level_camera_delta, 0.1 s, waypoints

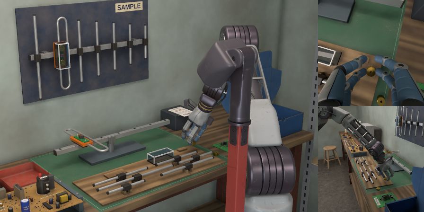R 123 747 1886, -35 91 24, 58 0 82, 16, tips 18 -16 147, 18 16 147, -18 18 148, -18 -19 148. Base. Camera 806, 0 31 95, 100 0 0

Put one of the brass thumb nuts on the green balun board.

R410470480501487500501t500501500i500500500m500492497r500508497 B500500500
